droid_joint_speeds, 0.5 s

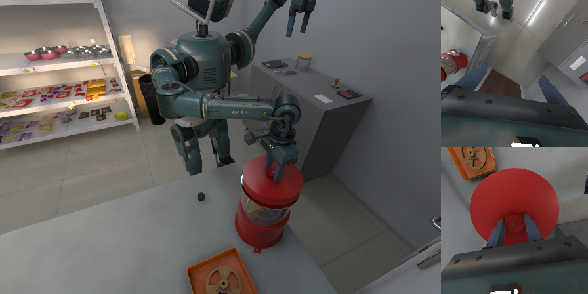R joints 99 32 -93 64 93 -93 -33, 594 -242 315, 5 -2 -100, -90 43 -5, 39. L joints -9 134 48 99 -38 108 -139, 318 269 578, 0 0 -100, 0 100 0, 110. Torso joints 481. Base. Camera 763 -653 775, -52 54 -66, 72 70 1

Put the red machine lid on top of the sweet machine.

[-0.04, -0.02, 0.01, -0.06, 0.01, 0.00, -0.04, 1.00, 0.00, 0.00, 0.00, 0.00, 0.00, 0.00, 0.00, 0.00, 0.000, 0.000, 0.000, 0.000]
